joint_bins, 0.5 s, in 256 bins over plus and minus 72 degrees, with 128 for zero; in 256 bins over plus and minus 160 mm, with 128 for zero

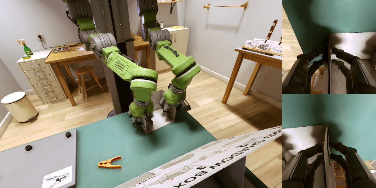R joints -13 38 39 9 52 -132 151, 567 -70 36, -32 0 -95, 1 -100 0, 0, tips 18 -9 144, 18 6 145, -18 8 144, -18 -7 146. L joints -11 34 39 17 57 -139 156, 564 86 39, -32 0 -95, 2 -100 -1, 13, tips 18 14 147, 18 -16 147, -18 -17 147, -18 15 146. Torso joints 629. Base. Camera 975 -194 467, -78 27 -56, 37 93 -7

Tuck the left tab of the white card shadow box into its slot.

128 128 128 128 128 128 128 0 128 128 128 128 128 128 128 127 129 128 128 128 127 129 127 128 128 129 128 6 128 122 128 128 127 127 128 128 127 128 123 128 128 128 128 128
